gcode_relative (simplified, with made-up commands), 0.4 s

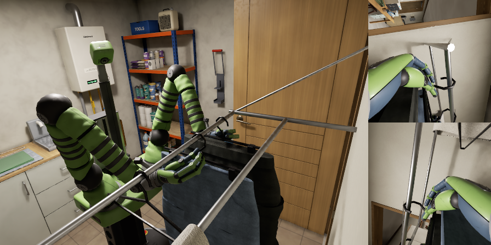R 579 -95 1360, 46 77 44, 86 -51 0, 20, tips 15 22 147, 23 57 143, 7 57 144. L 576 80 1361, 37 -82 44, -91 -42 0, 20, tips 16 -25 147, 23 -59 144, 6 -62 144. Camera 941 -600 1723, -58 72 -37, 80 60 -8

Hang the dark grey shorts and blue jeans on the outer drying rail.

T1 G91 G1 X-27.2 Y-33.7 Z16.2 A0.9 B4.8 C4.3 S19.2
T1 M100 (thumb) 0.0 1.4 0.0
T2 G91 G1 X-34.0 Y35.1 Z2.0 A0.8 B-4.2 C-10.0 S18.9
T2 M100 (index) 0.2 1.8 0.0
T2 M100 (middle) 1.1 4.7 0.0
